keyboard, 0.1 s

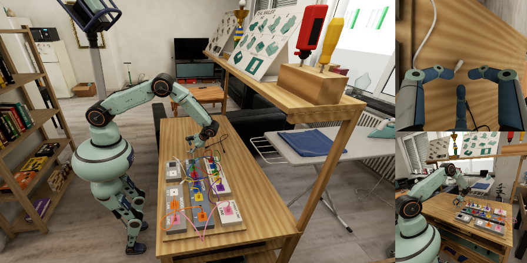R -34 700 1002, -46 80 40, 27 -31 91, 29, tips 0 -23 133, 19 11 133, -20 11 132. Base. Camera 1580, 0 50 87, 100 0 0

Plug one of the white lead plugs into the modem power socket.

> a5 f9 w4 q1
